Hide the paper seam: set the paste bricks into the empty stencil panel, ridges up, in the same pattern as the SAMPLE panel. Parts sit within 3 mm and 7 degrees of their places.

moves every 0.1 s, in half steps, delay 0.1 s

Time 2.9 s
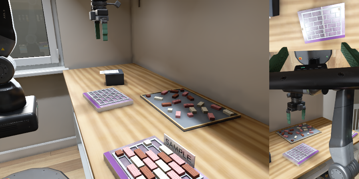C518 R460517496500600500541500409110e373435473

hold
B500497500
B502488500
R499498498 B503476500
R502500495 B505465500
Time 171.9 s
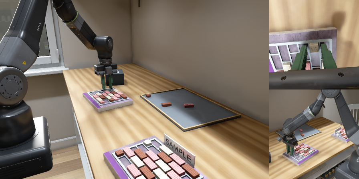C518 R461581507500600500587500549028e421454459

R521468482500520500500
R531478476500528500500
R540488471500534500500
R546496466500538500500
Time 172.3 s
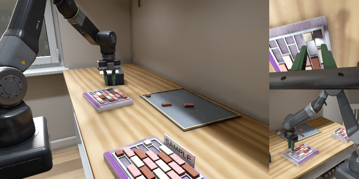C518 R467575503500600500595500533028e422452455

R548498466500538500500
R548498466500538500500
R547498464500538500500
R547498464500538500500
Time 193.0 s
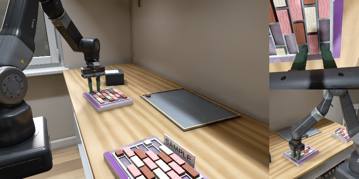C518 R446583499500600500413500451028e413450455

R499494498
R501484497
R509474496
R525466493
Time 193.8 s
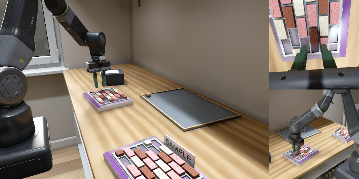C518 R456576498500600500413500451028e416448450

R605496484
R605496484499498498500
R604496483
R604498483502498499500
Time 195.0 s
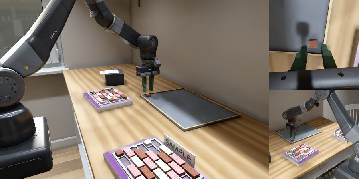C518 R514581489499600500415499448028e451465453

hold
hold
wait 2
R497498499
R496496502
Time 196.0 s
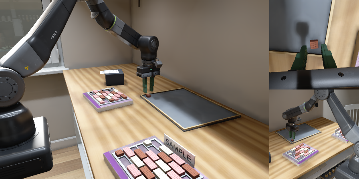C518 R515581490499600500415499447028e451466453

R499506498
R498514496502498499500
R498518496
R497516499
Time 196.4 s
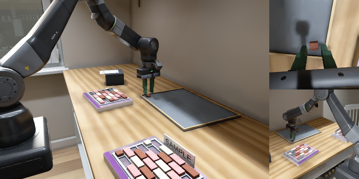C518 R515583489500600500416500446028e452467454

R497514499
R499508498
R499502498
R499500498
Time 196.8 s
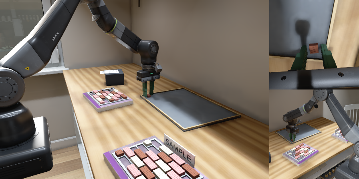C518 R515586489500600501416500446028e452468455

R499500498500500500472
R499498498
hold
hold
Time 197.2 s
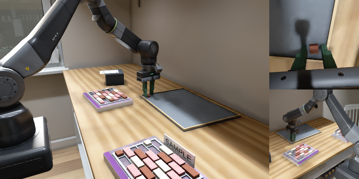C518 R515586489500600500416500446028e453468455

hold
hold
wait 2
R499484498
R497466499500498500500
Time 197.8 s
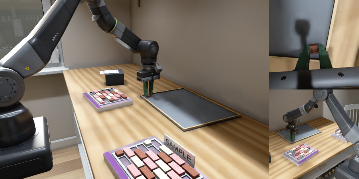C518 R515586489500600500416500446017e453468455

R489450500500492500500
R478448501500486500500
R463458501500478500500
R449476503500468500500
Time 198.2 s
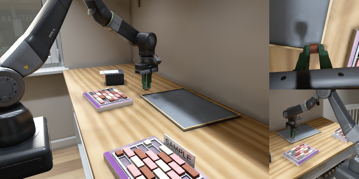C518 R512576490500600500420500440017e448463452

R438488503500464500500
R434494505500462500500
R432498504500462500500
R432500504500462500500
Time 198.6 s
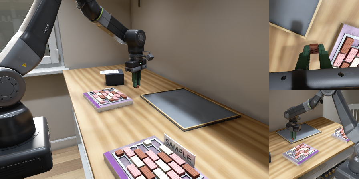C518 R498574491500600500440500420017e440457450

R432498504500462500500
R432498504500462500500
R430496505500462500500
R430496505501462502500
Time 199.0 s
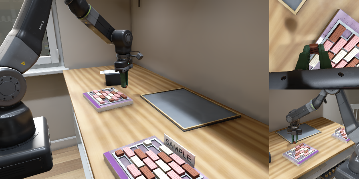C518 R483574492500600500465500406017e432452450

R432498504501462502500
R432498504500462500500
R432498504500462500500
R432498504500462500500
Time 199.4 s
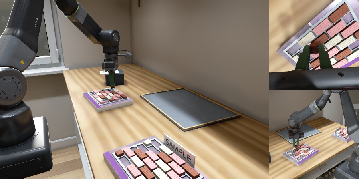C518 R468574494500600500494500400017e423449449

R432498504498462501500
R430500505500462500500
R432504504501462502500
R435510502501462502500
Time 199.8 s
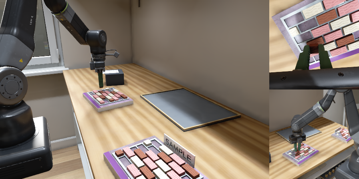C518 R453574495501600500523500403017e415446448

R443514504500464500500
R453514503500470500500
R470510500501480502500
R484508498501488502500
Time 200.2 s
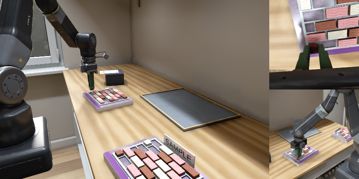C518 R442577496500600500546500411017e410445449

hold
R499500498
hold
hold
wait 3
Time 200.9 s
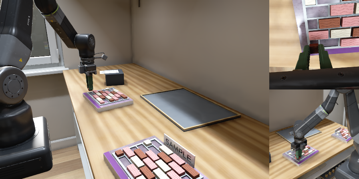C518 R441578496500600500549500413017e409446449

R501500497
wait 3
R501506497
R501512497
R499514498
R499512498
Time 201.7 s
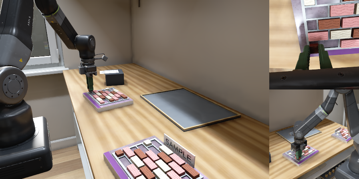C518 R441579496500600500549500413017e410446451

R499508498
R502506499
R501506497
R499504498
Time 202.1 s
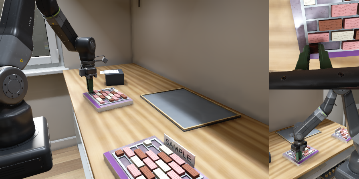C518 R441582496500600500549500413017e410447452

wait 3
R501500497500500500511
hold
hold
R499500498
hold
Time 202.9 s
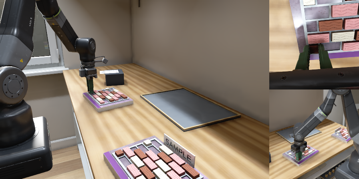C518 R441582496500600500549500413017e410448453

hold
R499492498
R501482497
R500464491
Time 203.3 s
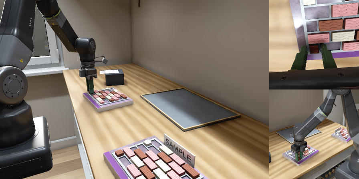C518 R441582496500600500549500413028e410448453

R500442480
R499428468500500500540
R498426455500500500540
R497430444500500500540
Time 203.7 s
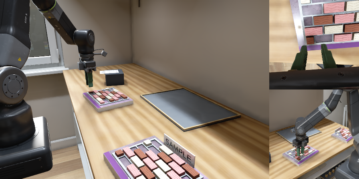C518 R441571492500600500549500413028e407442442

R499432439500500500540
R499434439500500500540
R499440444500500500533
R500452454
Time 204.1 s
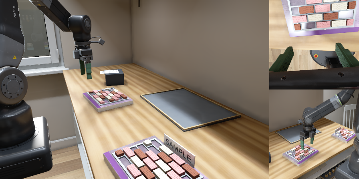C518 R441556480500600500549500413097e402436423

R500466470
R499480483
hold
hold
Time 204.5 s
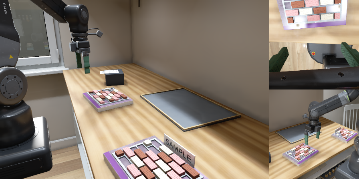C518 R441548473500600501549501413109e398434412

hold
hold
hold
hold
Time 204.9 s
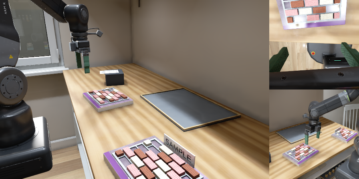C518 R441548473500600500549500413109e398434412

R500500500
hold
hold
hold
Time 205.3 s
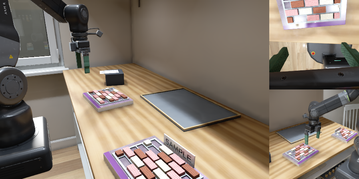C518 R441548473500600500549500413109e398434412

hold
hold
hold
hold
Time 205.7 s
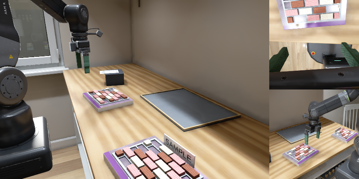C518 R441548473500600500549500413109e398434412

done
